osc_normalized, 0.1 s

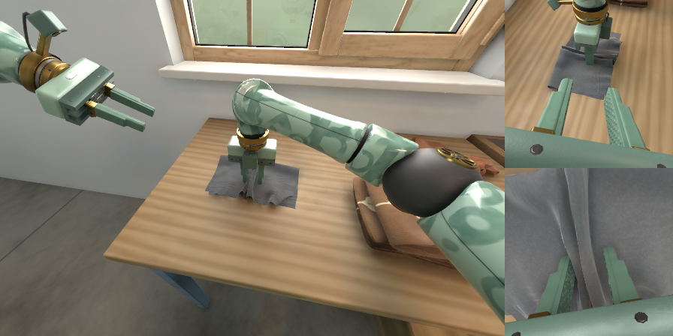R 584 80 793, 0 0 -100, 4 -100 0, 31. L 531 292 979, 22 -81 -54, -97 -12 -21, 35. Base. Head 12 43. Camera 268 17 1133, 72 15 -68, 20 -98 0

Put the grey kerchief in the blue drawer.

[0.000, 0.000, 0.000, 0.000, 0.000, 0.000, 0.43, 0.000, 0.000, 0.000, 0.000, 0.000, 0.000, 0.37, 0.000, 0.000, 0.000, 0.000, 0.000]
